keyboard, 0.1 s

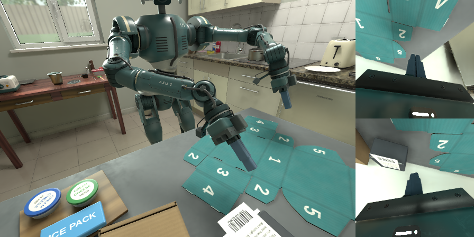R 157 279 282, 44 61 -66, 60 35 72, 0. L 430 277 596, 33 90 -27, 64 0 77, 1. Base. Camera 1203, -2 47 88, 100 4 0

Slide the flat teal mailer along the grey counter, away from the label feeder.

R> f13 L> a1 f13 x1
